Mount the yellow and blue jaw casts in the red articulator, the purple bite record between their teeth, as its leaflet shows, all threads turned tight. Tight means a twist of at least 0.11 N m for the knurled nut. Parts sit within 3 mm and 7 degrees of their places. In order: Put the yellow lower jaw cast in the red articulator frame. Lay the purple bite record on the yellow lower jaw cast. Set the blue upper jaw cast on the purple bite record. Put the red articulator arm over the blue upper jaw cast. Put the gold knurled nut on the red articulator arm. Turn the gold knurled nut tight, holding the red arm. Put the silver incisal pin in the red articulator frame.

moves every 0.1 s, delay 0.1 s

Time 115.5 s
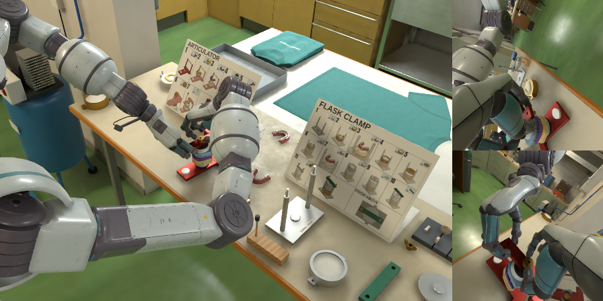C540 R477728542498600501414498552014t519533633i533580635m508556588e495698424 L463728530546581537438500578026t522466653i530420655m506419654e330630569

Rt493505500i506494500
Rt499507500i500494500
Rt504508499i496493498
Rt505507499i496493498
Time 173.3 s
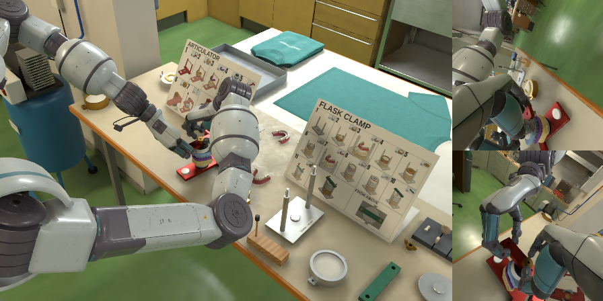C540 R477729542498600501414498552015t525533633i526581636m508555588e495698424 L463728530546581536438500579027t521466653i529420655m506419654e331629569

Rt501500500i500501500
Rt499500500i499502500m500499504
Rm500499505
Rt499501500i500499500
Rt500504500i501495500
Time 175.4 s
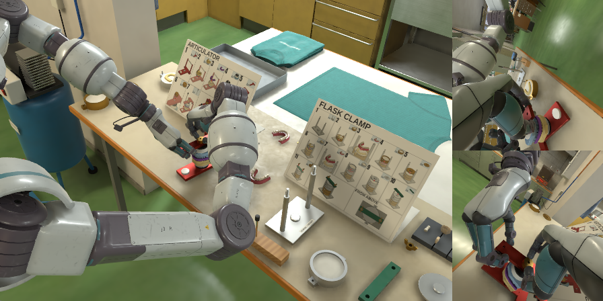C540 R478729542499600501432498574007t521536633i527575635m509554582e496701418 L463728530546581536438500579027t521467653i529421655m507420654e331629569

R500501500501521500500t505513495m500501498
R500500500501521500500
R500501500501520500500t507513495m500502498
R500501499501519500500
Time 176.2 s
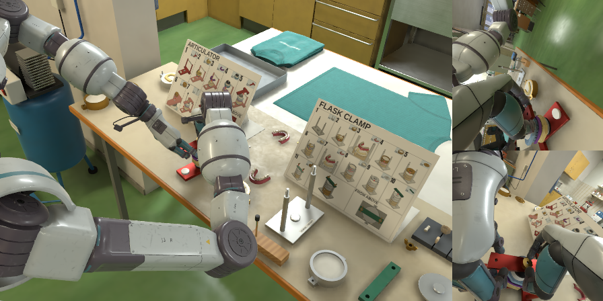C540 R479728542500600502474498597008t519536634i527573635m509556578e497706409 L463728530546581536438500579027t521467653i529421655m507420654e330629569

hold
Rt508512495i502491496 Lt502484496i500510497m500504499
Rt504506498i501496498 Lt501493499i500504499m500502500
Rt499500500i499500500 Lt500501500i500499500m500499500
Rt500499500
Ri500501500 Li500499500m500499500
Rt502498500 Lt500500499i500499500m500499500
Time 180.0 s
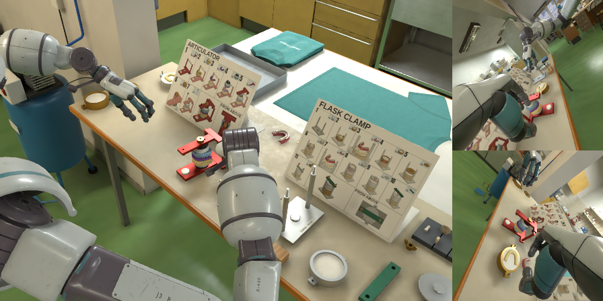C540 R509715482529595513463499593014t524534633i526582635m509554593e507692343 L425708553538593497417535543044t521474653i529409655m505410654e275642557

R532505448502497493500 L520500542490494498500e521503510
R533505448503497493500 L516501530494495498500
R532506448503497493500 L511501519497496498500
R532505448503497493500 L505500508499498499500
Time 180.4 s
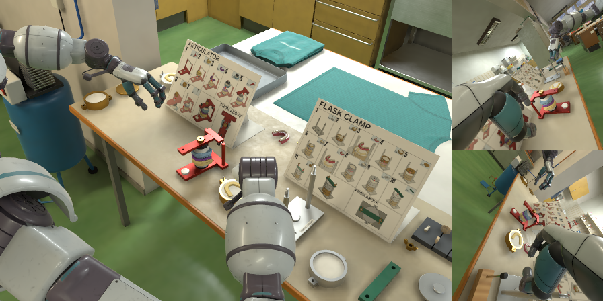C540 R522716461538591518459499591014t524533633i526582635m509554593e502680318 L433708570541590487415543530044t521474653i529409655m505410654e284644561

R532506450503497493500
R530506455503498494500
R526506463502498496500
R519505474501499498500
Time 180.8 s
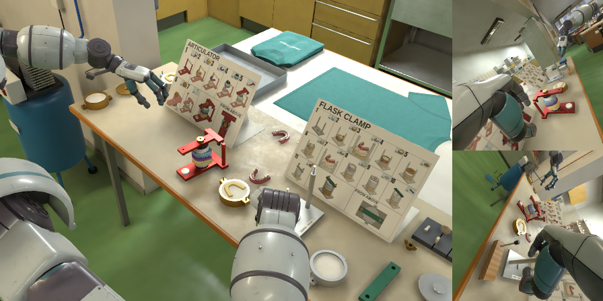C540 R535718441546585524455500589015t524533633i526582635m509554593e494662298 L435707572542590486415544528044t521474653i529409655m505410654e285644561

R512504484
R506502492500500499500
hold
hold
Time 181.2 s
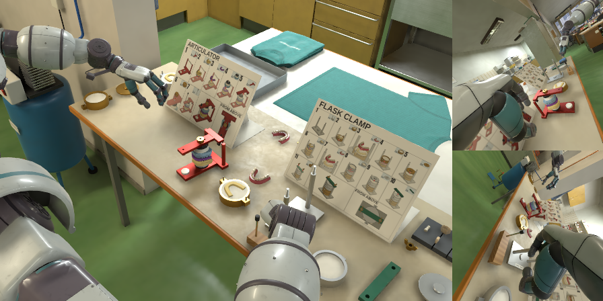C540 R541719433548584525454500589015t524533633i526582635m509554593e491653293 L435708572542590486415544528044t521474653i529409655m505410654e285644561

hold
hold
R497500503
R493499507500499500500
R488498512
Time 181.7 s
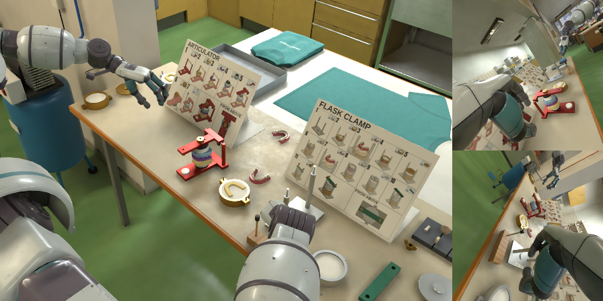C540 R541719433548584525454500589015t524533633i526582635m509554593e491653293 L435707572542590487415544528044t521474653i529409655m505410654e285644561

R484497517500498500500
R479498522500498500500
R476498526500498499500e508521515
R475499527500498499500e509522517
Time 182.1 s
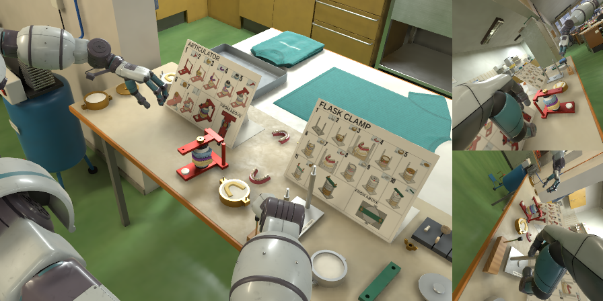C540 R534718439548584526452500588015t524533633i526582635m509554593e493659296 L435707572542590487415544528044t521474653i529409655m505410654e285644561

R476500527500497499500
R477503523
R481501520500498500500
R487501514
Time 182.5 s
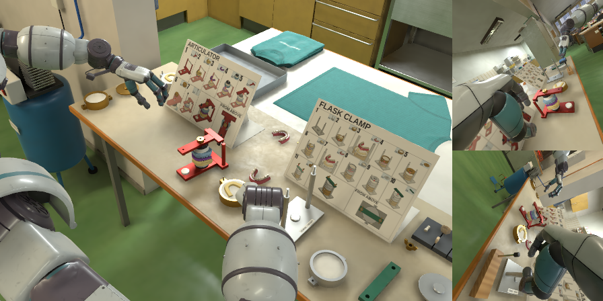C540 R525719450548583528449501586015t524533633i526582635m509554593e497669303 L435708572542590486415544528044t521474653i529409655m505410654e285645561

R491502510
hold
R498501502
hold
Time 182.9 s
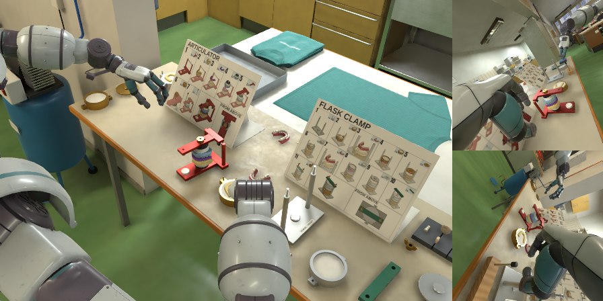C540 R521719455548583528448501586015t524533633i526582635m509554593e498673307 L435707572542590487415544528044t521474653i529409655m505410654e285644561

hold
hold
R500503500
R500506500
R499512500501499500500
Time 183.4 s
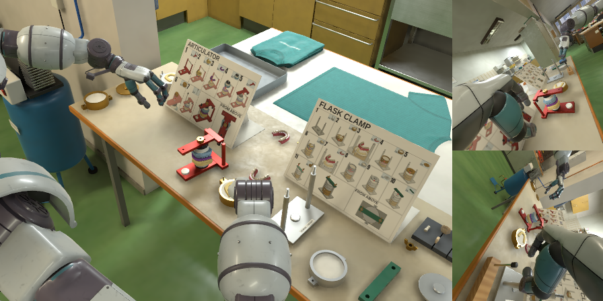C540 R520720455547583528448501586015t524533633i526582635m509554593e498674307 L435707572542590487415544528044t521474653i529409655m505410654e285644561

R499516501
R501519502
R503520503501500500500
R504518503
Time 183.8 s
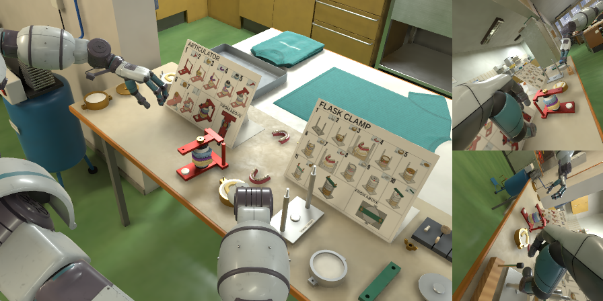C540 R520725455547583529447500585015t524533633i526582635m509554593e497676307 L435707572542590487415544528044t521474653i529409655m505410654e285645561

R504514503
R503508503
R502505502
R502502501
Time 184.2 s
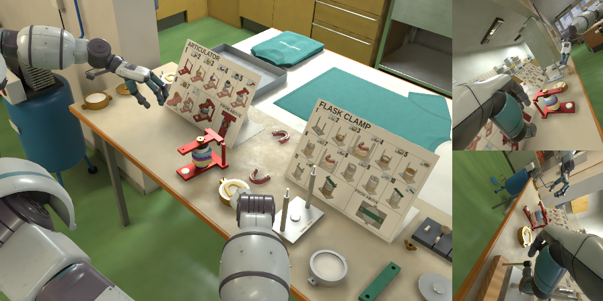C540 R522732457547583530447499585015t524533633i526582635m509554593e497679309 L435707572542590487415544528044t521474653i529409655m505410654e285644561

hold
hold
Rt500502500i500498500
Rt500505500i500495500
hold
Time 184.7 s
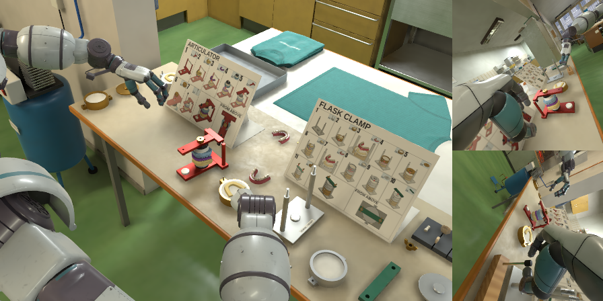C540 R522732457547583530448499585014t524534633i526582635m509554593e497679309 L435707572542590487415544528044t521474653i529409655m505410654e285645561

Ri501495500
Rt500502500i501495500
Ri501495500
Rt500502500i500495500
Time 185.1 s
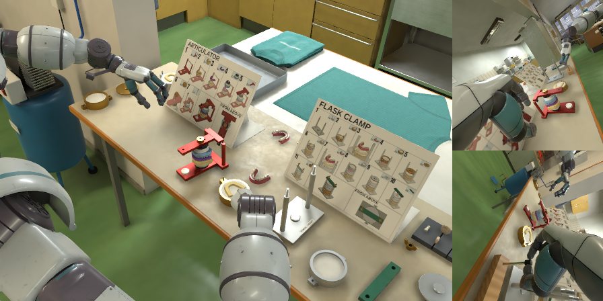C540 R522732457547583530448499585006t524539633i527575635m509554593e497679309 L435707572542590487415544528044t521474653i529409655m505410654e285645561

Rt500503500i500495500
Rt500504500i500495500
Rt500502499i500499499
Rt501504497i501497497m500500496
